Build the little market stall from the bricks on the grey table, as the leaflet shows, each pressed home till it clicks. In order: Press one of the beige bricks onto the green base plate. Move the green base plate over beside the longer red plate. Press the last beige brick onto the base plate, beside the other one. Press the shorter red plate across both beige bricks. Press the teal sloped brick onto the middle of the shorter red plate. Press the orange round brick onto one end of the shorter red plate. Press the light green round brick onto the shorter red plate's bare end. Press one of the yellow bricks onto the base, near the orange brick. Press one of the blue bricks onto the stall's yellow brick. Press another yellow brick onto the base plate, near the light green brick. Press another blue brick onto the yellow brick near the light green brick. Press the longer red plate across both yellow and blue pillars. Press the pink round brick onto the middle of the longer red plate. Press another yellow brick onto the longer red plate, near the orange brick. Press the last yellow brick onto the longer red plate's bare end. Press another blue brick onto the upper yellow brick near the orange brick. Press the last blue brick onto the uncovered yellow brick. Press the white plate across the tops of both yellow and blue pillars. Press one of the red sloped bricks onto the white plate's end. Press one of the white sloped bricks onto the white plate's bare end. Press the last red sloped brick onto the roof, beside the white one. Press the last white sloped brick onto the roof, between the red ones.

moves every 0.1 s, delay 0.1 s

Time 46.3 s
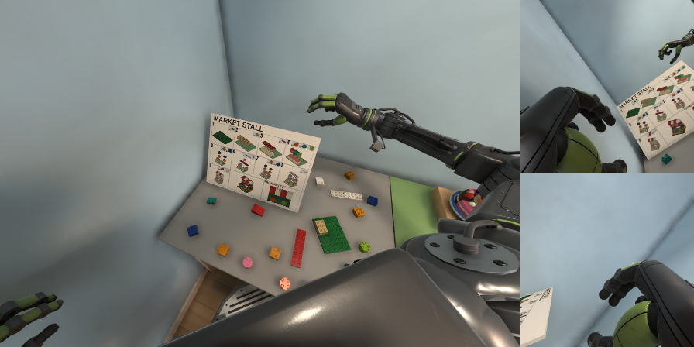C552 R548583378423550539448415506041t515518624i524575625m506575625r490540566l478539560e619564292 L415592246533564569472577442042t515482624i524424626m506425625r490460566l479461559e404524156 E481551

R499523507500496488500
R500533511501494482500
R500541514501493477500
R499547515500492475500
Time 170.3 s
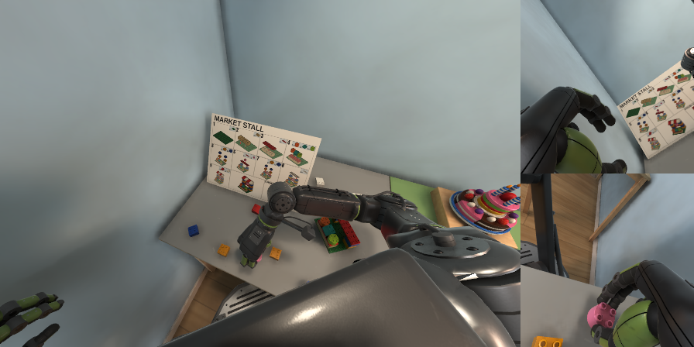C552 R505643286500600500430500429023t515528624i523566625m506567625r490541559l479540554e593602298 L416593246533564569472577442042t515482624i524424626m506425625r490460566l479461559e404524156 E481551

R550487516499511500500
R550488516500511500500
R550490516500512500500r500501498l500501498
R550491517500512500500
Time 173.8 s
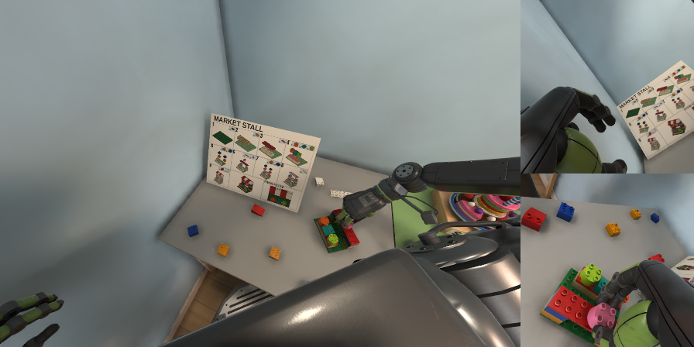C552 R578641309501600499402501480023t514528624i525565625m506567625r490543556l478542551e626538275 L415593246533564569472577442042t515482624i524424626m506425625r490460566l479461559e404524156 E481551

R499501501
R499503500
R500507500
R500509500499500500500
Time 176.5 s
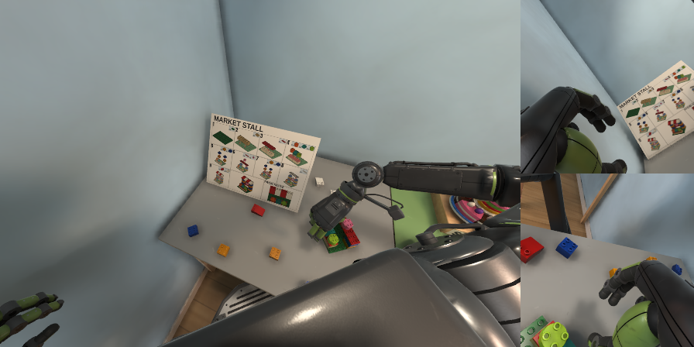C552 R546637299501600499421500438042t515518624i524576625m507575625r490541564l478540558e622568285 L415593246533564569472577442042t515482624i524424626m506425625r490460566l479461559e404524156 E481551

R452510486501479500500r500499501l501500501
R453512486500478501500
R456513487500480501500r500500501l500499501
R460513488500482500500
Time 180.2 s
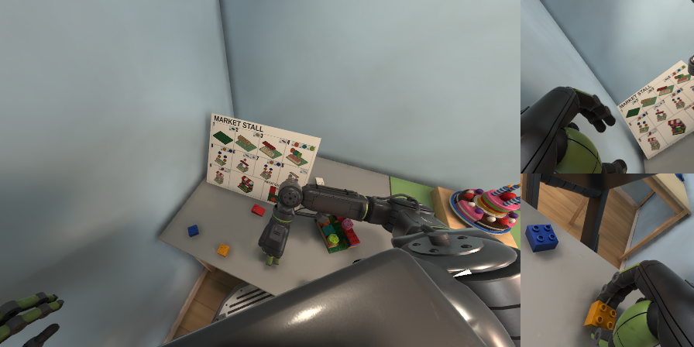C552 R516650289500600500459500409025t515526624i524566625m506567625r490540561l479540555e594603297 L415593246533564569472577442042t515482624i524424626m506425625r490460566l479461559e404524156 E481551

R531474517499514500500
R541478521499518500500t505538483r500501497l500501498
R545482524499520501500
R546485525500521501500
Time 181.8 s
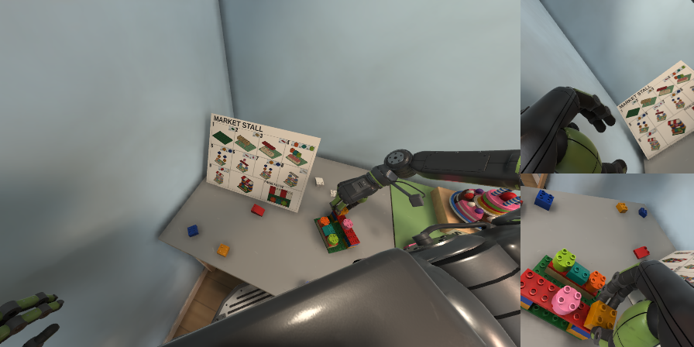C552 R575639321499600500402499479025t515526624i524566625m506567625r490542556l478542551e625544279 L415593246533564569472577442042t515482624i524424626m506425625r490460566l479461559e403524156 E481551

hold
hold
hold
R498499500
hold
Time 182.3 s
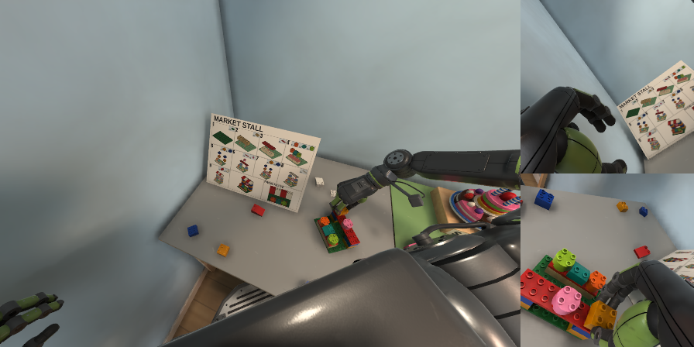C552 R575639321500600500402500479025t515526624i524566625m506567625r490542556l478542551e625544280 L415593246533564569472577442042t515482624i524424626m506425625r490460566l479461559e404524156 E481551

hold
hold
R499503500500501500500
R499505500501502499500
R500504500
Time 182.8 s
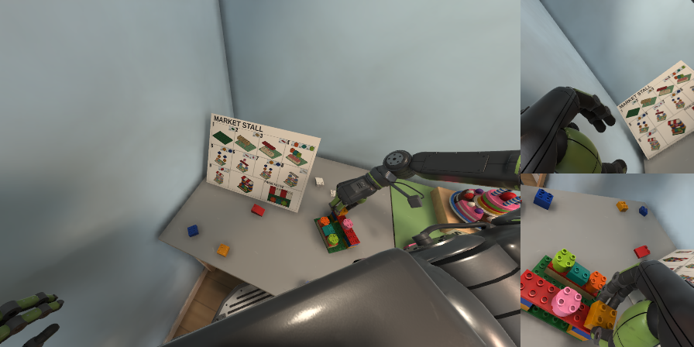C552 R575640321500600501402500481025t515526624i524566625m506567625r490542556l478542551e625544280 L415593246533564569472577442042t515482624i524424626m506425625r490460566l479461559e404524156 E481551

hold
hold
R499500501
hold
hold
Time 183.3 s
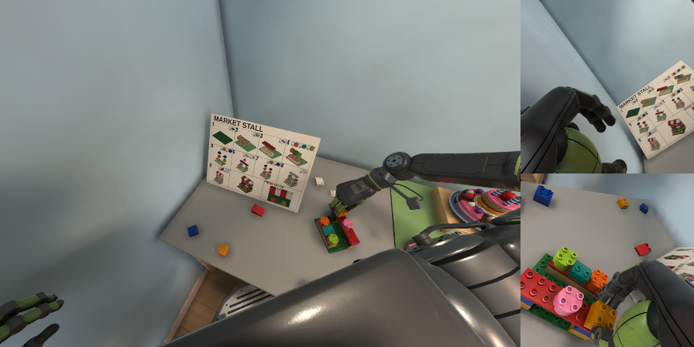C552 R575641321500600501402501481025t515526624i524566625m506567625r490542556l478542551e625545280 L415593246533564569472577442042t515482624i524424626m506425625r490460566l479461559e404524156 E481551

hold
R499500500
R499502500
R500504500
R500507500
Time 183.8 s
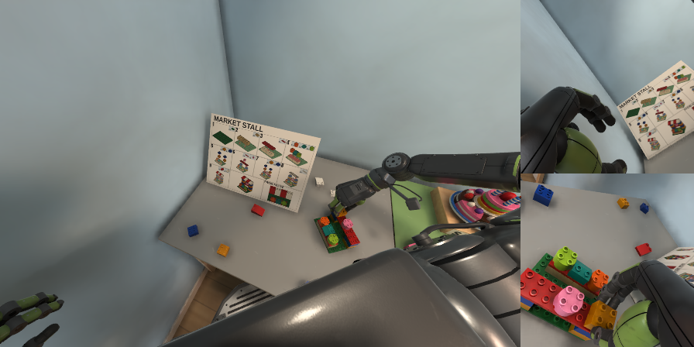C552 R575642321500600501402501481025t515526624i524566625m506567625r490542556l478542551e625545280 L415593246533564569472577442042t515482624i524424626m506425625r490460566l479461559e404524156 E481551

R500509500
R500510499499501500500
R501510499
hold
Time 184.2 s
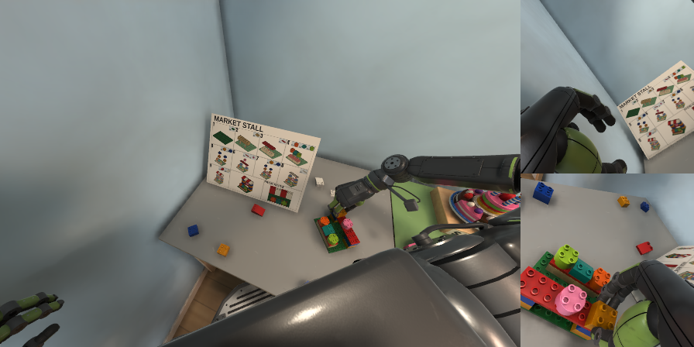C551 R575643321500600501402500482025t514526624i524566625m506566625r490542556l478542551e626547281 L415593247533564569472577442042t515482624i524424626m506425625r490460566l479461559e404525157 E481551

hold
R501506500
R500502500
R500502501
hold
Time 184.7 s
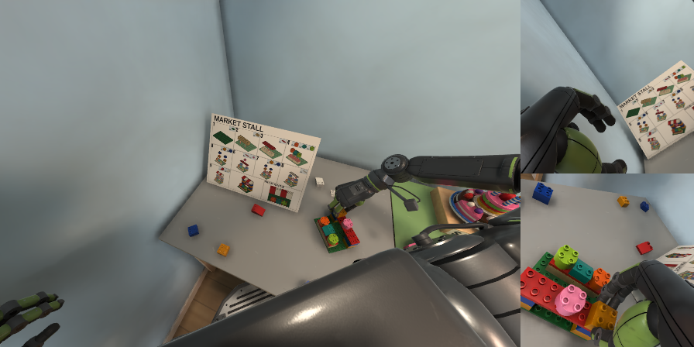C552 R575643321500600500402500482025t515526624i524566625m506566625r490542556l478542551e625546280 L415593247533564569472577442042t515482624i524424626m506425625r490460566l479461559e404525156 E481551

R500502500
hold
Rt503530489i498485495m500486494r500501500
R500501501t501511498i499495499m500495499
R500500501t500499500i500501500m500501500r500499500
R500500500t500497500i500503500m499503500r500499500
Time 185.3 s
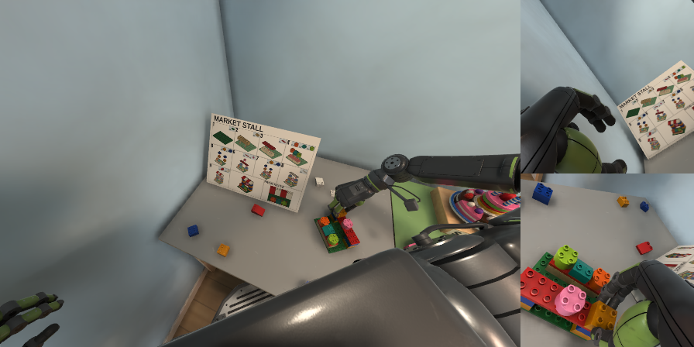C552 R575643321500600500402500482027t515525624i524566625m506567625r490542556l478542551e625546280 L415593246533564569472577442042t515482624i524424626m506425625r490460566l479461559e404524156 E481551

R500497500t500495500i500505500m500505500
R498487500t500492500i500509500m500509500r500500503l501498502
R493478499t501494500i500507500m500507500r500499504l501497503
R478481495500503500500t501498500i500503500m500503500r500499507l500499504
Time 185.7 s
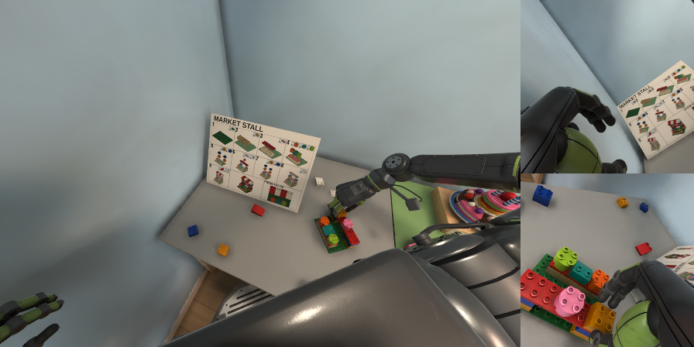C552 R574639320500600500402500482041t514519624i524574626m506575625r490541557l479541552e625542279 L415593246533564569472577442042t515482624i524424626m506425625r490460566l479461559e403524156 E481551

R461489490500506500500m500499500l500499503
R451494487500508500500t500501500r500500503
R447497486500509500500t500501500r500500502l500500502
R447500485500508500500r500500502
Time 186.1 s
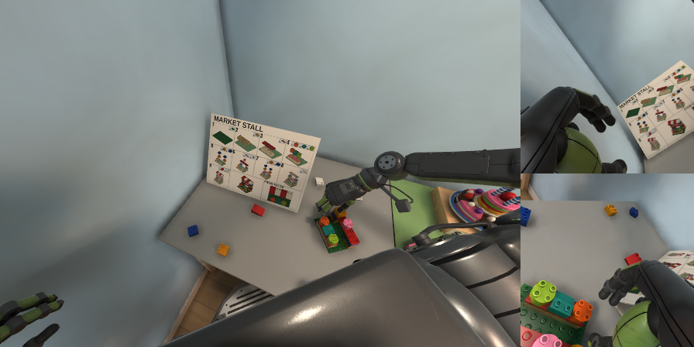C552 R557635316501600501400501491042t515518624i524575625m506575625r490540563l478539556e625544281 L415593246533564569472577442042t515482624i524424626m506425625r490460566l479461559e404524156 E481551

R447501485499508500500r500500502l501500502
R448501487499509501500r500500502l501500502
R448502488500509501500
R448503488501509500500l500500502
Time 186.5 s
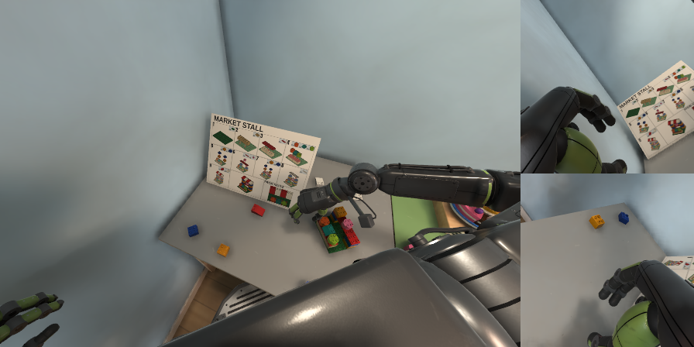C552 R534636309500600500400500503041t515518624i524575625m506575625r490540566l479539558e622571282 L415593246533564569472577442042t515482624i524424626m506425625r490460566l479461559e404524156 E481551

R448504488501509500500
R448505488500509500500
R448506487500509500500
R448507487500509500500
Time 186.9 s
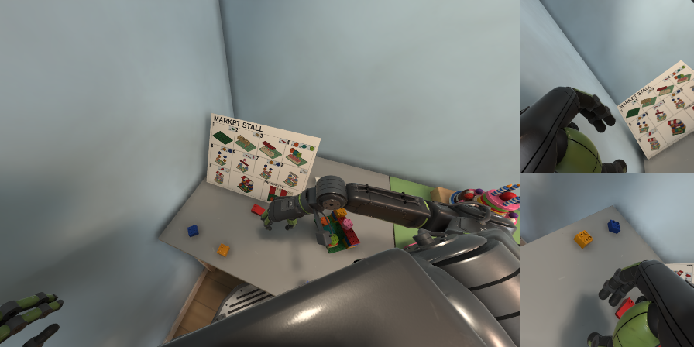C552 R511638303501600500401501516041t515518624i524575625m506575625r490540566l479539560e605601285 L415593246533564569472577442042t515482624i524424626m506425625r490460566l479461559e404524156 E481551

R448508487500508500500
R449509488500508501500
R450510488500508501500
R452510488500508500500
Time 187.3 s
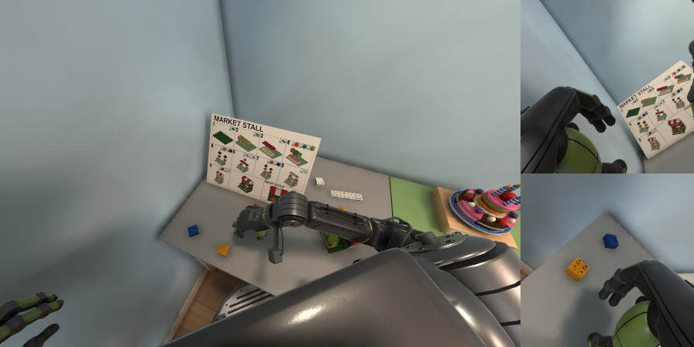C552 R489642297501600500404501529041t515518624i524575625m506575625r490540566l479539560e580619284 L415593246533564569472577442042t515482624i524424626m506425625r490460566l479461559e404524156 E481551

R457509489500507500500
R469510492501505501500
R481511496501503501500
R492507498
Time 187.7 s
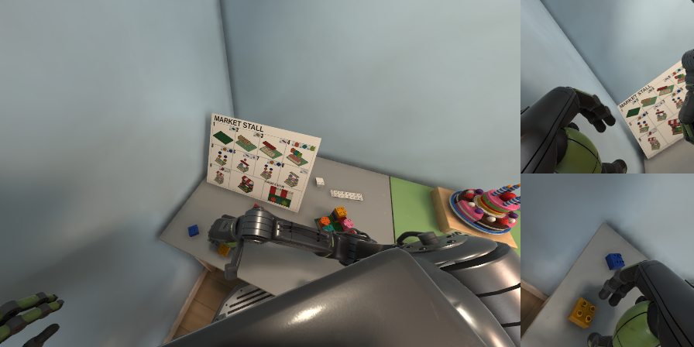C552 R473647293501600500407501537041t515518624i524575625m506575625r490540566l479539560e565626280 L416593246533564569472577442042t515482624i524424626m506425625r490460566l479461559e405524156 E481551

hold
hold
hold
hold
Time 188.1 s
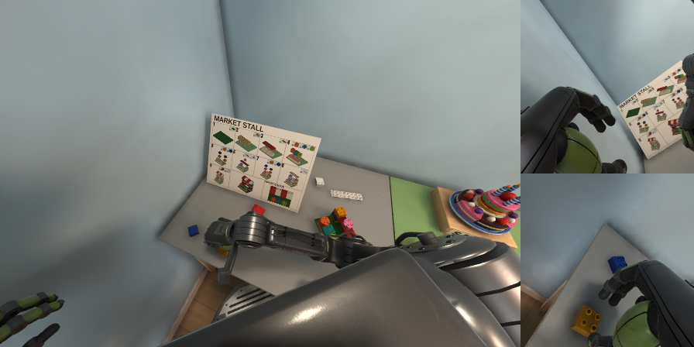C552 R471648292500600501407500538041t515518624i524575625m506575625r490540566l479539560e564626280 L416593246533564569472577442042t515482624i524424626m506425625r490460566l479461559e404524156 E481551

hold
R501500501
R502500501
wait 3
R500509500499500500500
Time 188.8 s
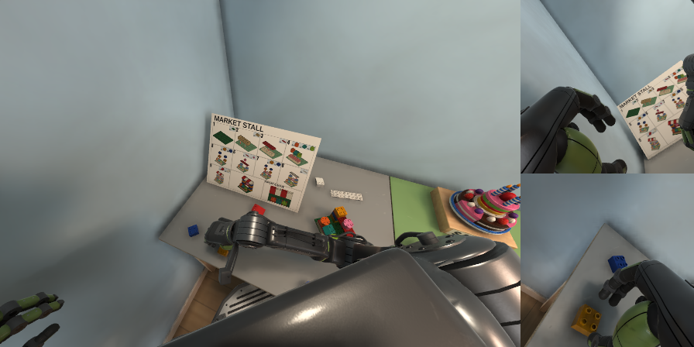C552 R471648292500600501407500538041t515518624i524575625m506575625r490540566l479539560e565626279 L416593246533564569472577442042t515482624i524424626m506425625r490460566l479461559e404524156 E481551

R499517499
R500519499
R500516500500501501500
R500510500
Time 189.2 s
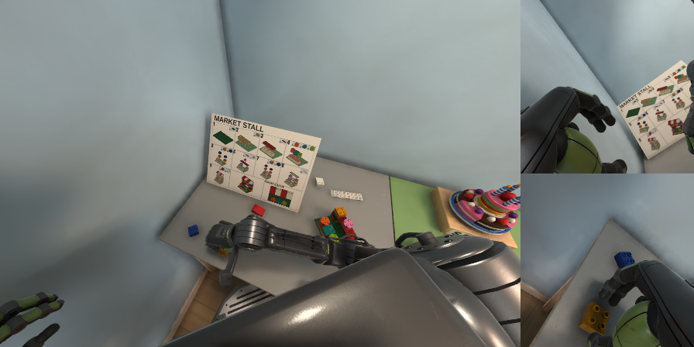C552 R471655292500600500407500538041t515518624i524575625m506575625r490540566l479539560e567626277 L416593246533564569472577442042t515482624i524424626m506425625r490460566l479461559e404524156 E481551

R501503501500500500500
hold
hold
Rt500506500i499494500m500495500
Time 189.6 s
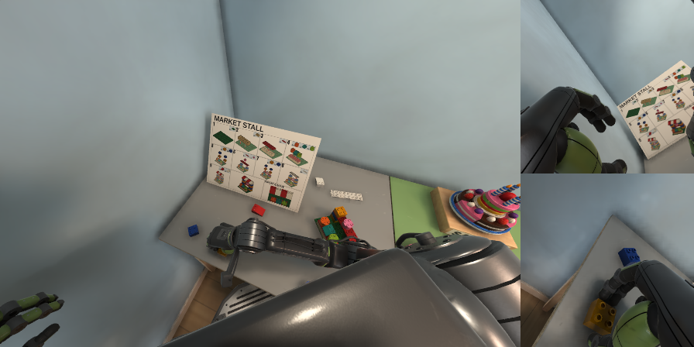C552 R471657292500600500408500538041t515518624i524575625m506575625r490540566l479539560e567627277 L416593246533564569472577442042t515482624i524424626m506425625r490460566l479461559e404524156 E481551

Rt500512500i499488500m500488500
Ri500488500
Rt500506500i500494500m500495500
Rt500508498i499497499m500498499l500500499
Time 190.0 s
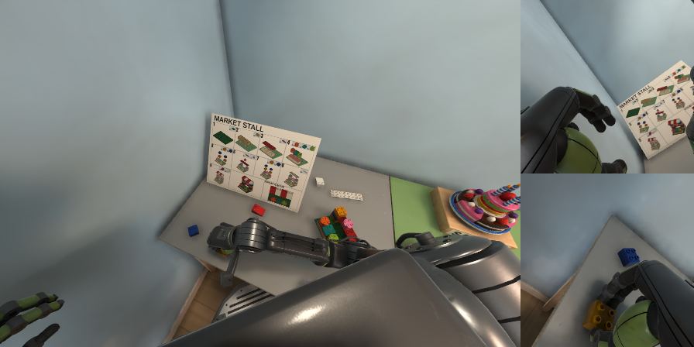C552 R471656292500600500408500538028t515524625i524566626m506567626r490540566l479539560e567626277 L416593246533564569472577442042t515482624i524424626m506425625r490460566l479461559e404524156 E481551

Rt502523492i498490496m500491495r500500497l500500497
Rt504536485i498483493m499484492l501500497
Rt505538484i498480493m499482492r500500497
R500498501t504538484i497479493m499481492r500500497l501501498
R501488501r500500497l501500498
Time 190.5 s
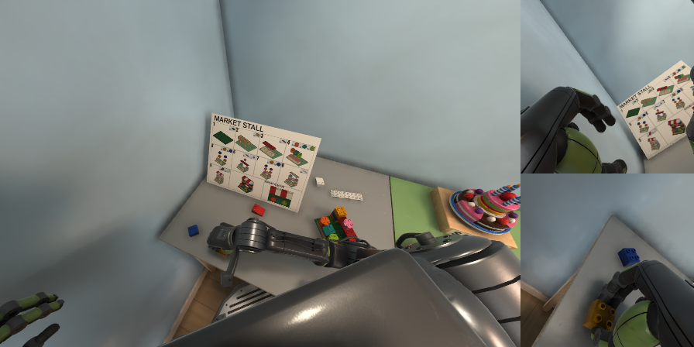C552 R471656292500600500408500538025t515526624i524566625m506567625r490540563l479539557e567627277 L416593246533564569472577442042t515482624i524424626m506425625r490460566l479461559e404524156 E481551

R505477503r500500497l500500498
R518475510500497500500r500500497l500500498
R532478518500494500500
R541483524500492500500r500501497l500501498
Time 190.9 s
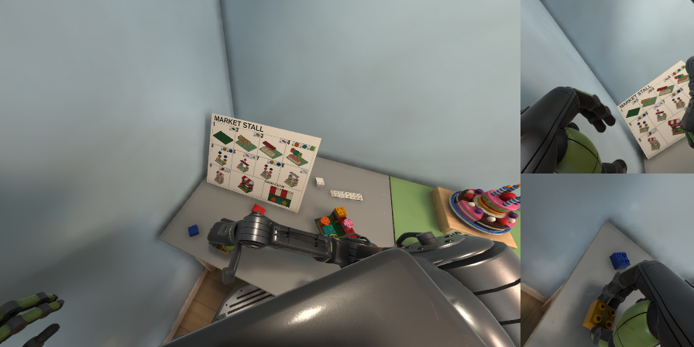C552 R475649293500600500407500537025t515526624i523566626m506567625r490540560l479540554e569625280 L416593246533564569472577442042t515482624i524424626m506425625r490460566l479461559e404524156 E481551

R545488526500491500500
R547490524500491500500
R549490522499491500500r499501499l500501498
R550491518499491500500
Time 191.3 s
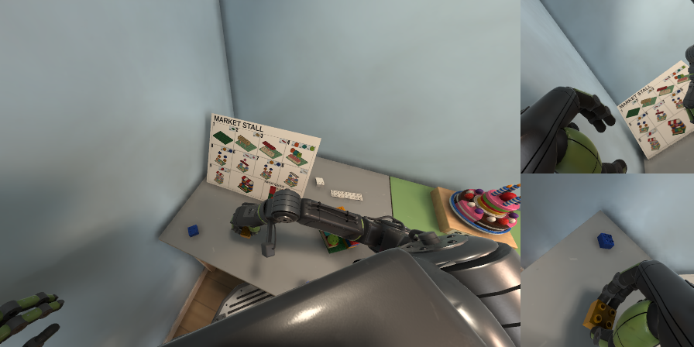C552 R493643304500600500403500525025t515526624i523566626m506567625r490541557l479541552e589613287 L415593246533564569472577442042t515482624i524424626m506425625r490460566l479461559e404524156 E481551

R551492515500491500500
R552493510500491499500r500502499
R553493507499491499500
R553494503499492500500
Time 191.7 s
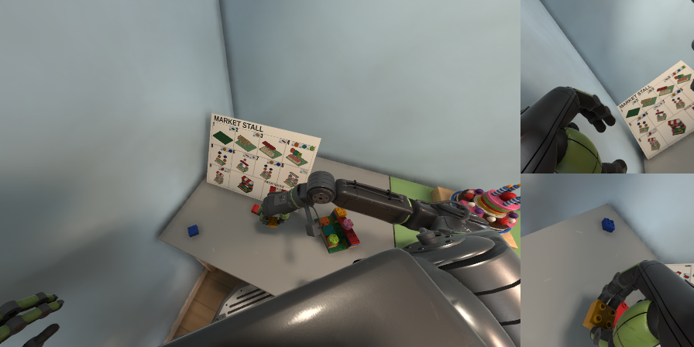C552 R518638310500600500400500509025t515526624i523566626m506567625r490542556l478541551e615586285 L415593246533564569472577442042t515482624i524424626m506425625r490460566l479461559e404524156 E481551

R553495499499492500500
R553496494499492500500
R552496491500492500500
R552497489500492500500e500421495
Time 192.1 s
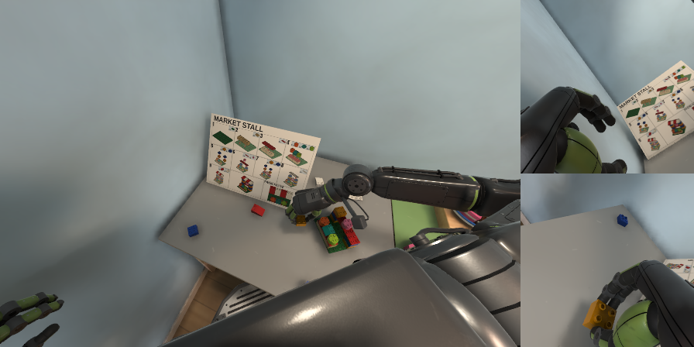C552 R539636309500600500400500499025t515526624i523566626m506567625r490543556l478541551e624560282 L415593246533564569472577442042t515482624i524424626m506425625r490460566l479461559e403524156 E481551

R551497488500493499500e497443488
R551497487500493500500
R550497485500493500500
R547499485500493500500
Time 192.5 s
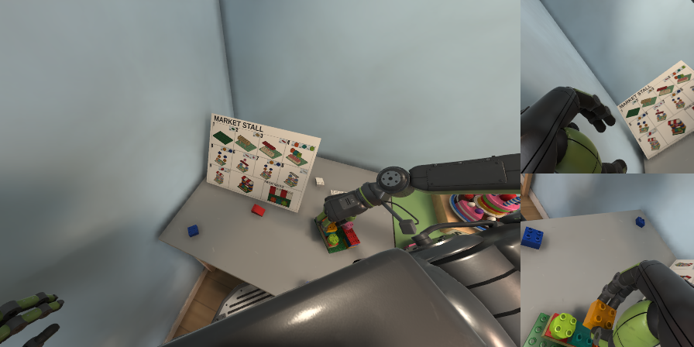C552 R565635303500600500401500487025t515526624i523566626m506567625r490543556l478541551e625530274 L415593246533564569472577442042t515482624i524424626m506425625r490460566l479461559e404525156 E481551

R542503487500493500500
R527511492499495500500
R511516497
R502511499
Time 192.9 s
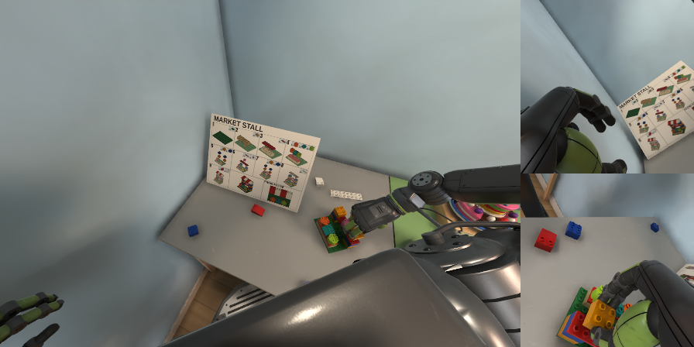C552 R579637298499600500402499479025t515526624i523566626m506567625r490543556l478541551e625530271 L415593247533564569472577442042t515482624i524424626m506425625r490460566l479461559e403525157 E481551

R500503500
hold
hold
hold
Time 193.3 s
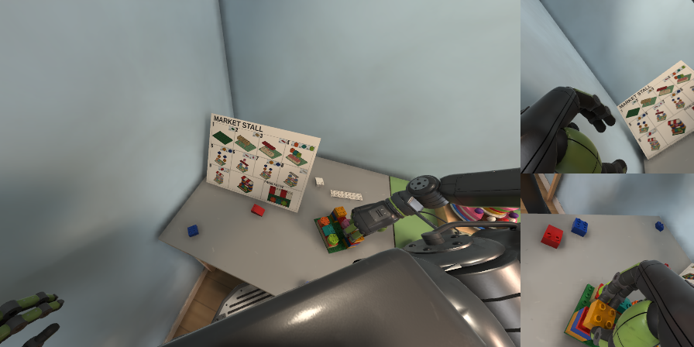C552 R580639298500600500402500479025t515526624i523566626m506567625r490543556l478541551e625531271 L415593246533564569472577442042t515482624i524424626m506425625r490460566l479461559e404525156 E481551

hold
R499500502
hold
R499499501
hold
